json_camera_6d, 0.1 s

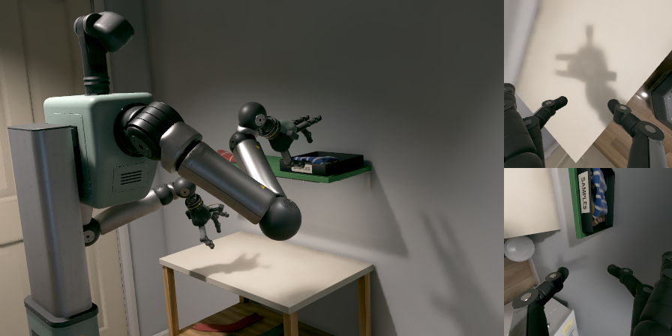R 154 -49 1538, 66 38 65, 32 -92 21, 59, tips 0 -39 145, 23 103 129, 0 38 146, -23 102 129. L -135 248 1891, 40 79 47, -26 59 -77, 62, tips 0 40 145, 23 -102 129, 0 -39 146, -23 -103 129. Base. Camera 701, -6 -98 -18
{"right": {"position": [0.154, -0.049, 1.538], "rotation": [-0.683, -0.073, 0.726, 0.320, -0.924, 0.209], "gripper": 0.059, "thumb": [0.000, -0.039, 0.145], "index": [0.023, 0.103, 0.129], "middle": [0.000, 0.038, 0.146], "ring": [-0.023, 0.102, 0.129]}, "left": {"position": [-0.135, 0.248, 1.891], "rotation": [0.880, -0.186, -0.437, -0.257, 0.588, -0.767], "gripper": 0.062, "thumb": [0.000, 0.040, 0.145], "index": [0.023, -0.102, 0.129], "middle": [0.000, -0.039, 0.146], "ring": [-0.023, -0.103, 0.129]}, "base": [0.000, 0.000, 0.000]}

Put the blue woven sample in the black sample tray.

{"right": {"position": [0.154, -0.049, 1.538], "rotation": [-0.683, -0.073, 0.726, 0.320, -0.924, 0.208], "gripper": 0.059, "thumb": [0.000, -0.039, 0.145], "index": [0.023, 0.102, 0.130], "middle": [0.000, 0.038, 0.146], "ring": [-0.023, 0.102, 0.129]}, "left": {"position": [-0.157, 0.234, 1.886], "rotation": [0.859, -0.177, -0.480, -0.278, 0.625, -0.729], "gripper": 0.079, "thumb": [0.000, 0.049, 0.145], "index": [0.023, -0.102, 0.129], "middle": [0.000, -0.048, 0.146], "ring": [-0.023, -0.102, 0.129]}, "base": [0.000, 0.000, 0.000]}
